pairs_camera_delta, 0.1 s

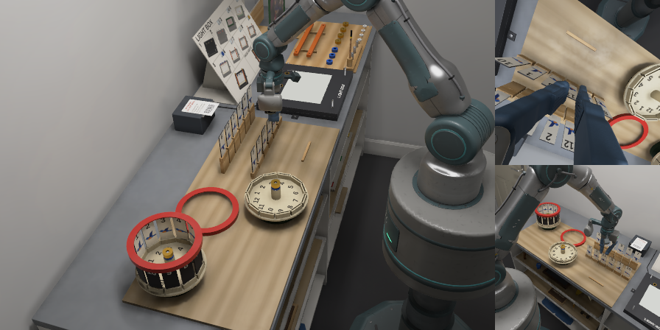R 82 -150 1704, 7 75 65, -10 66 -75, 16. Base. Camera 1175, -7 -75 -65

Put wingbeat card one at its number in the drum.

position x=+2 y=-30 z=+29 rotation rx=-2.1 ry=-22.2 rz=-19.3 | base forward=+0 left=+0 turn_left=+0.0
